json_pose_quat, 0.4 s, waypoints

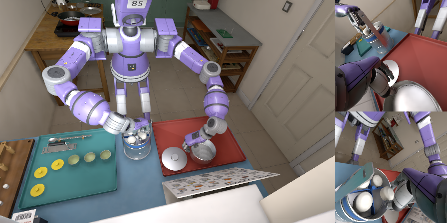R 498 11 167, 14 25 -96, -68 73 8, 19, tips 15 23 124, 15 70 125, 7 45 62, -10 43 55. L 553 266 83, 3 17 -98, 20 96 18, 22, tips 15 -28 124, 21 -66 125, 4 -65 125, -12 -66 122. Base. Camera 990 -51 879, -65 22 -73, 22 97 10
{"right": {"position": [0.498, 0.011, 0.167], "rotation": [0.113, -0.359, 0.922, 0.090], "gripper": 0.019, "thumb": [0.015, 0.023, 0.124], "index": [0.015, 0.070, 0.125], "middle": [0.007, 0.045, 0.062], "ring": [-0.010, 0.043, 0.055]}, "left": {"position": [0.553, 0.266, 0.083], "rotation": [0.008, 0.102, 0.991, 0.088], "gripper": 0.022, "thumb": [0.015, -0.028, 0.124], "index": [0.021, -0.066, 0.125], "middle": [0.004, -0.065, 0.125], "ring": [-0.012, -0.066, 0.122]}, "base": [0.000, 0.000, 0.000]}

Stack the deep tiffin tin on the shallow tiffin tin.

{"right": {"position": [0.498, 0.011, 0.136], "rotation": [0.113, -0.361, 0.921, 0.090], "gripper": 0.004, "thumb": [0.015, 0.031, 0.122], "index": [0.016, 0.063, 0.124], "ring": [-0.010, 0.042, 0.056]}, "left": {"position": [0.553, 0.267, 0.054], "rotation": [0.009, 0.102, 0.991, 0.089], "gripper": 0.009, "thumb": [0.015, -0.035, 0.124], "index": [0.021, -0.057, 0.125], "middle": [0.004, -0.058, 0.125], "ring": [-0.012, -0.057, 0.122]}}
